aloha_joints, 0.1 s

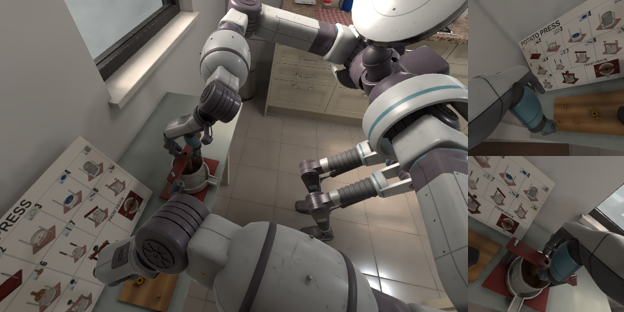R joints 139 8 -98 97 64 -92 103, 746 175 163, 3 -3 -100, 97 -25 3, 36, tips 21 30 153, 30 86 154, 6 87 154. L joints -36 104 76 99 72 -64 40, 783 532 185, 0 0 -100, -98 -22 0, 53, tips 22 -9 153, 21 -111 155, 9 -54 93. Torso joints 287. Base. Camera 587 640 715, -1 -64 -77, -100 -2 2
[-0.621, 1.823, 1.335, 1.726, 1.263, -1.120, 0.706, 0.45, 0.022, -0.009, 0.153, 0.021, -0.111, 0.155, 0.009, -0.054, 0.093, 2.420, 0.145, -1.719, 1.695, 1.120, -1.604, 1.797, 0.30, 0.021, 0.030, 0.153, 0.030, 0.086, 0.154, 0.006, 0.087, 0.154, 0.287, 0.000, 0.000, 0.000]

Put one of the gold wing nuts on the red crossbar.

[-0.642, 1.849, 1.309, 1.711, 1.209, -1.098, 0.790, 0.33, 0.022, -0.019, 0.153, 0.021, -0.101, 0.155, 0.009, -0.054, 0.093, 2.445, 0.170, -1.682, 1.704, 1.143, -1.605, 1.738, 0.35, 0.021, 0.027, 0.153, 0.030, 0.089, 0.154, 0.006, 0.089, 0.154, 0.287, 0.000, 0.000, 0.000]
